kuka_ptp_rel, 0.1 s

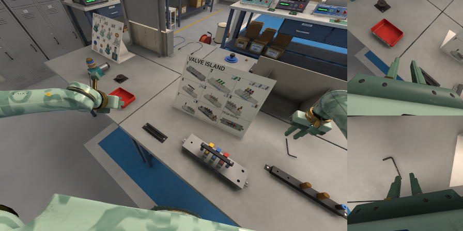R joints 46 46 -29 66 91 -114 59, 511 -476 81, -1 1 -100, 35 94 0, 24. L joints 87 71 -103 123 53 -65 -90, 502 320 177, 64 1 -77, 0 -100 -1, 30. Torso joints 351. Base. Camera 136 11 601, 61 9 -78, 15 -99 0

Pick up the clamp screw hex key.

R: PTP_REL {A1 0.31, A2 -0.64, A3 0.03, A4 -2.59, A5 -1.41, A6 1.85, A7 -3.43}
L: PTP_REL {A1 -0.01, A2 0.01, A3 0.00, A4 -0.04, A5 0.00, A6 0.06, A7 -0.04}
